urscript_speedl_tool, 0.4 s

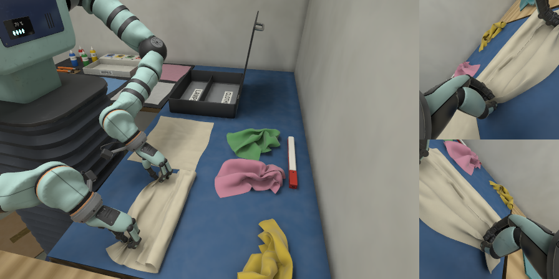R -190 516 325, 4 100 -1, 97 -4 -22, 2, tips 14 34 102, 17 47 103, 3 51 104. L -153 516 527, 4 100 -1, -97 4 25, 3, tips 14 -35 101, 18 -48 104, 3 -53 104. Base. Camera 527, 0 58 81, 100 0 0

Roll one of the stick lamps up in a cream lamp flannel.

speedl(in_tool([0.000, 0.006, 0.003, 0.00, 0.00, 0.00]), a=5) # right
rq_move(255) # right
set_thumb([0.001, 0.007, -0.002]) # right
set_index([0.001, -0.007, 0.001]) # right
set_middle([0.000, -0.007, 0.001]) # right
speedl(in_tool([0.002, -0.006, 0.000, 0.00, 0.00, 0.00]), a=5) # left
rq_move(255) # left
set_thumb([0.000, -0.007, 0.000]) # left
set_index([0.000, 0.006, -0.003]) # left
set_middle([0.000, 0.003, 0.001]) # left
set_base([0.000, 0.000, 0.000])
